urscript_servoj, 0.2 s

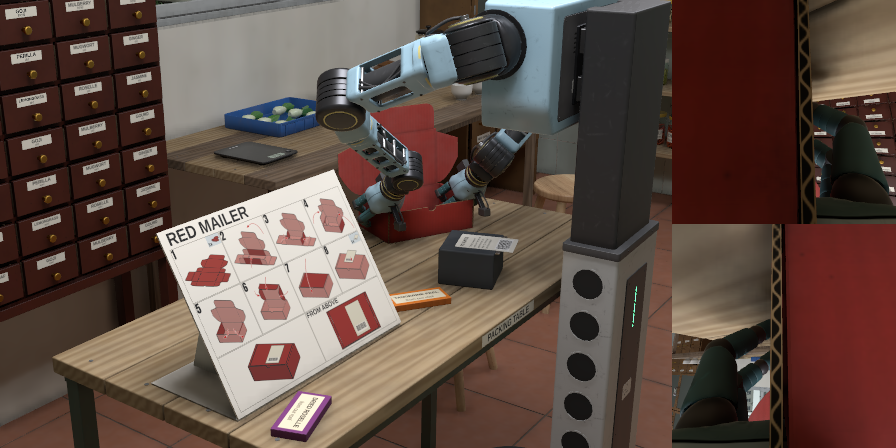R joints 39 51 -103 119 -11 -87 32, 366 -233 32, 65 -31 -69, 44 90 1, 5, tips 18 -11 129, 19 10 128, -19 9 128, -19 -12 129. L joints 71 11 -126 91 3 -51 18, 468 -47 37, 66 -34 -67, 47 88 0, 4, tips 18 11 127, 19 -9 125, -19 -8 128, -19 11 128. Torso joints 774. Base. Camera -692 1664 739, 56 -76 -33, -81 -59 -1
servoj([0.6781, 0.8915, -1.7915, 2.0748, -0.1879, -1.5248, 0.5504]) # right
rq_move(243) # right
set_thumb([0.018, -0.011, 0.129]) # right
set_index([0.019, 0.010, 0.128]) # right
set_middle([-0.019, 0.009, 0.128]) # right
set_ring([-0.019, -0.012, 0.129]) # right
servoj([1.2351, 0.1883, -2.2075, 1.5957, 0.0537, -0.8924, 0.3144]) # left
rq_move(246) # left
set_thumb([0.018, 0.011, 0.127]) # left
set_index([0.019, -0.009, 0.125]) # left
set_middle([-0.019, -0.008, 0.128]) # left
set_ring([-0.019, 0.011, 0.128]) # left
set_torso([0.774])
set_base([0.000, 0.000, 0.0000])

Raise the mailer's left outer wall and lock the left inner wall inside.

servoj([0.6558, 0.8603, -1.8158, 2.0257, -0.2548, -1.5460, 0.5805]) # right
rq_move(255) # right
set_thumb([0.018, -0.006, 0.127]) # right
set_index([0.019, 0.005, 0.125]) # right
set_middle([-0.019, -0.001, 0.123]) # right
set_ring([-0.019, 0.000, 0.123]) # right
servoj([1.1873, 0.1786, -2.2124, 1.5366, -0.0147, -0.8733, 0.3490]) # left
rq_move(255) # left
set_thumb([0.018, 0.006, 0.125]) # left
set_index([0.019, -0.003, 0.124]) # left
set_middle([-0.019, 0.004, 0.121]) # left
set_ring([-0.019, -0.002, 0.122]) # left
set_torso([0.772])
set_base([0.000, 0.000, -0.0002])
